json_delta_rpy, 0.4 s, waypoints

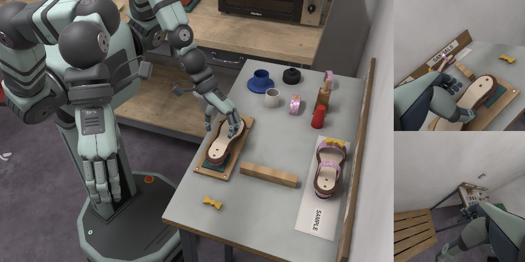R 540 -294 1258, 0 -1 -100, 72 -69 0, 81, tips 13 -10 103, 18 89 104, 3 90 105, -11 90 102. L 459 84 997, 10 -27 -96, -98 -22 -4, 52, tips 13 -7 104, 18 -72 106, 3 -72 105, -10 -72 102. Base. Camera 906 -481 1721, -48 52 -71, 77 64 -6

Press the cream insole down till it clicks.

{"right": {"position": {"x": 1.0, "y": -1.6, "z": -1.1}, "rotation": {"roll": 0.1, "pitch": 0.0, "yaw": 0.0}}, "left": {"position": {"x": -4.4, "y": -60.7, "z": -1.3}, "rotation": {"roll": 8.3, "pitch": 4.3, "yaw": 4.8}, "thumb": {"thumb_x": 0.0, "thumb_y": 0.6, "thumb_z": 0.0}, "index": {"index_x": 0.0, "index_y": -0.2, "index_z": 0.0}, "middle": {"middle_x": 0.1, "middle_y": -0.5, "middle_z": 0.0}, "ring": {"ring_x": 0.0, "ring_y": -0.2, "ring_z": 0.0}}, "base": {"forward": -0.1, "left": -0.1, "turn_left": 0.0}}
